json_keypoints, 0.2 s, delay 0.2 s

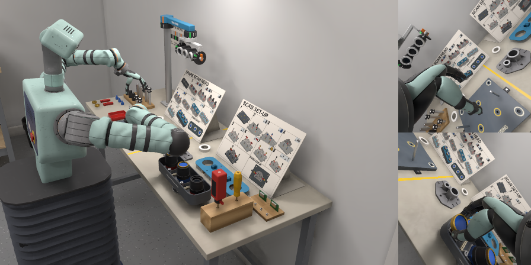R 399 -29 953, 1 1 -100, 97 25 1, 37, tips 12 13 104, 18 63 105, 4 63 105. L 442 299 1081, 0 0 -100, -100 9 0, 71, tips 13 3 105, 18 -81 106, 3 -82 105. Base. Camera -169 -1354 1746, 45 77 -46, 86 -50 1
{"right": {"points": [398.3, -29.7, 1073.2, 371.7, -36.1, 952.9, 427.1, -21.7, 953.5], "thumb": [12.5, 12.9, 104.3], "index": [18.4, 62.5, 105.2], "middle": [3.7, 63.0, 105.3]}, "left": {"points": [442.3, 299.1, 1200.5, 396.9, 302.8, 1080.5, 487.8, 294.7, 1080.6], "thumb": [12.7, 2.5, 104.8], "index": [17.6, -81.1, 105.6], "middle": [3.3, -81.7, 105.3]}, "base": [0.0, 0.0, 0.000]}

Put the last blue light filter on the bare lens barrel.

{"right": {"points": [420.7, -108.3, 1100.0, 400.0, -113.5, 980.0, 441.4, -102.4, 980.0], "thumb": [13.8, 27.7, 102.2], "index": [17.7, 52.9, 103.5], "middle": [4.1, 58.0, 104.2]}, "left": {"points": [442.3, 298.8, 1200.7, 396.9, 302.6, 1080.6, 487.9, 294.6, 1080.7], "thumb": [12.4, 3.2, 104.4], "index": [17.6, -80.9, 105.6], "middle": [3.3, -82.1, 105.1]}, "base": [-0.1, -0.2, 0.000]}
